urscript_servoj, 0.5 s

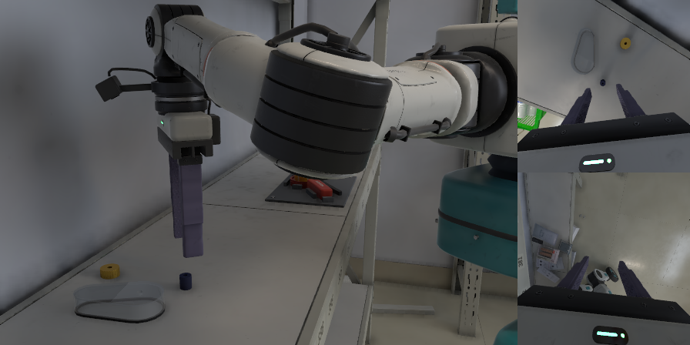R joints -1 108 10 117 -70 89 -103, 344 -409 96, 0 0 -100, -75 -66 0, 71. L joints 88 116 -73 124 -80 102 -96, 225 497 70, 0 -1 -100, 96 -27 0, 60. Torso joints 217. Base. Camera -338 763 303, 81 -54 -23, -56 -83 0
servoj([-0.0156, 1.8830, 0.1661, 2.0430, -1.2279, 1.5591, -1.7902]) # right
rq_move(113) # right
servoj([1.5286, 2.0184, -1.2744, 2.1660, -1.3986, 1.7757, -1.6708]) # left
rq_move(135) # left
set_torso([0.217])
set_base([0.000, 0.000, 0.0000])

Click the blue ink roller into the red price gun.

servoj([-0.0165, 1.8817, 0.1644, 2.0446, -1.2310, 1.5570, -1.7894]) # right
servoj([1.5061, 2.0584, -1.3571, 2.1624, -1.4578, 1.6822, -1.6531]) # left
set_torso([0.218])
set_base([0.000, 0.000, 0.0002])
